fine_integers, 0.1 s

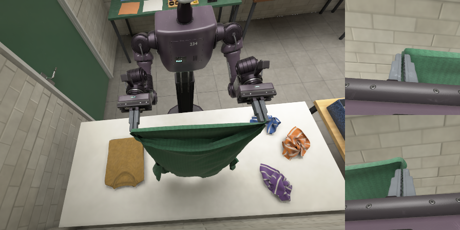R 588 -216 1527, 100 -1 -4, -1 -100 0, 2. L 593 198 1528, 100 -1 -4, -1 -100 0, 4. Base. Camera 798 -58 2014, -45 -5 -89, 6 99 -9
58768,-21622,152730,22570,-163,21793,221,59333,19765,152770,22575,-161,21772,392,0,0,0

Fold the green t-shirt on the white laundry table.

58893,-21613,152711,22565,-171,21792,0,59462,19799,152740,22590,-164,21777,226,-5024,365,-3
